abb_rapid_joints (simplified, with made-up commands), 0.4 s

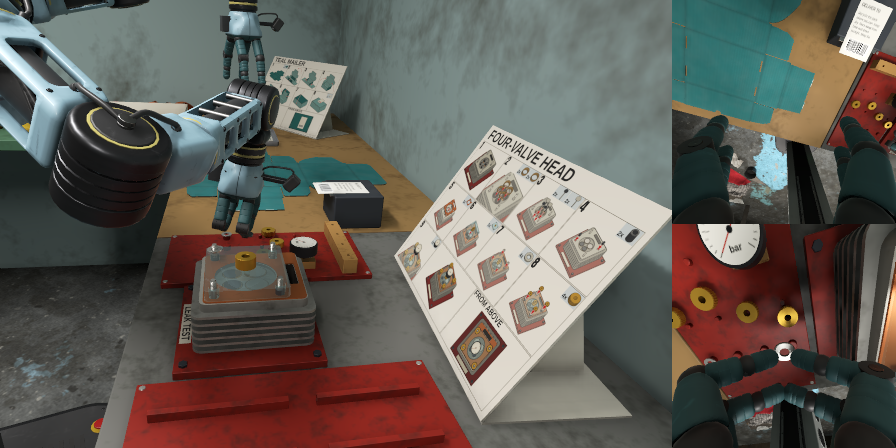R joints 36 56 -49 117 -110 97 -10, 380 -221 874, -12 7 -99, -50 -87 0, 9, tips 19 -12 109, 19 13 109, -19 6 108, -19 -6 108. L joints 104 32 -90 84 -79 98 -37, 518 135 1090, 0 0 -100, 0 -100 0, 112, tips 19 66 131, 19 -66 131, -19 -66 131, -19 66 131. Torso joints 715. Base. Camera 155 -934 1213, 47 80 -38, 87 -48 7
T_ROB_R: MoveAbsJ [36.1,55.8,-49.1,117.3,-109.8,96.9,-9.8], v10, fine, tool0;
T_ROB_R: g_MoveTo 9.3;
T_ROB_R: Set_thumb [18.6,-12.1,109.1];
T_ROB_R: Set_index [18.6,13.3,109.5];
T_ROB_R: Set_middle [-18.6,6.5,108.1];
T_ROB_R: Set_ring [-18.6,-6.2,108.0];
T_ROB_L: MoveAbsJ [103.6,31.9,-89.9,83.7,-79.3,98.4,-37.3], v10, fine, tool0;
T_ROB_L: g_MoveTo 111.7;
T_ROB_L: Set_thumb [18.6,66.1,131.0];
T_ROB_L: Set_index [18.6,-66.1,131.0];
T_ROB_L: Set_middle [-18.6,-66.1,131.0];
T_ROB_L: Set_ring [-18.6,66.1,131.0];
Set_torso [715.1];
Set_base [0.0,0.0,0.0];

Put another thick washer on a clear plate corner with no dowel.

T_ROB_R: MoveAbsJ [35.1,71.2,-41.2,115.2,-98.4,95.6,-23.2], v300, fine, tool0;
T_ROB_R: g_MoveTo 0.0;
T_ROB_R: Set_thumb [18.6,-8.6,107.5];
T_ROB_R: Set_index [18.6,8.1,106.3];
T_ROB_R: Set_middle [-18.6,4.0,106.7];
T_ROB_R: Set_ring [-18.6,-3.7,106.6];
T_ROB_L: MoveAbsJ [103.6,31.8,-89.9,83.6,-79.3,98.4,-37.4], v10, fine, tool0;
